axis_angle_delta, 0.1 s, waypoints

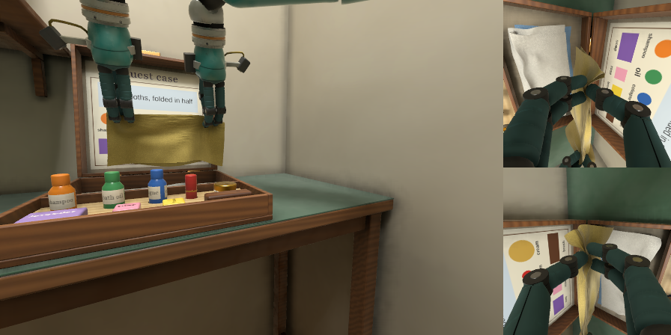R 659 95 170, 52 12 -85, -74 -44 -51, 0, tips 0 -7 143, 12 7 145, -12 10 145. L 586 246 170, 47 20 -86, 77 38 51, 0, tips 0 6 143, 12 -8 145, -12 -7 145. Base. Head 0 7. Camera 181 0 115, 99 0 -12, 0 -100 0

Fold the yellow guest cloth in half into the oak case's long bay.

right position: 0.5 3.9 -1.5; rotation: -0.63 0.59 -0.50 0.4; thumb: 0.0 0.4 -0.2; index: 0.0 -0.4 -0.1; middle: 0.0 -0.2 -0.1
left position: 0.6 4.0 -1.6; rotation: 0.83 -0.54 0.11 2.6; thumb: 0.0 -1.2 -0.7; index: 0.0 1.0 -0.4; middle: 0.0 1.1 -0.5
base: 0.0 0.0 0.0
head: -0.8 0.7
